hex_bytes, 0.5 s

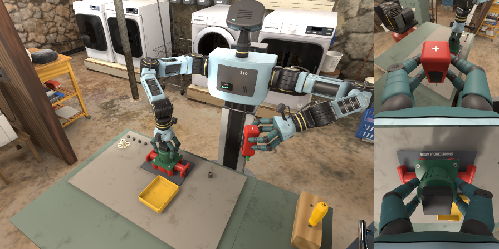R -104 653 680, 0 100 0, 87 0 -50, 61, tips 19 -39 131, 19 39 131, -19 40 131, -19 -38 131. L 211 470 543, -90 44 2, 3 1 100, 35, tips 19 24 130, 19 -27 131, -19 -27 131, -19 24 131. Base. Camera 766, -1 60 80, 100 2 0

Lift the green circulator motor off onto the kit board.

7F78037A1800800800A498019B376D8005926E580057D6F0800A6C6E6800800800800800800D2F800800800800800800800800800800800800800800800
